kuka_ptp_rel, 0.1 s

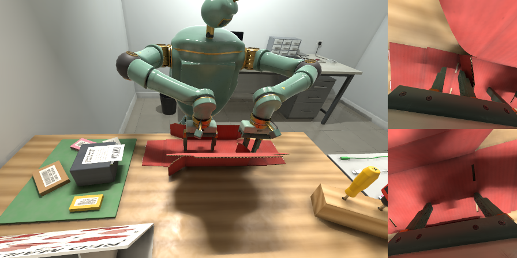R joints 114 20 -109 93 123 -88 98, 537 -74 15, 0 0 -100, -3 -100 0, 100. L joints 112 28 -103 90 119 -88 85, 588 114 38, 10 -8 -99, -3 -100 8, 30. Torso joints 187. Base. Camera 1064 -170 498, -80 11 -59, 9 99 5

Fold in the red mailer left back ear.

R: GRIP(99.9)
L: PTP_REL {A1 -0.47, A2 -2.48, A3 0.40, A4 -3.75, A5 0.58, A6 -0.40, A7 -1.10}
L: GRIP(29.9)
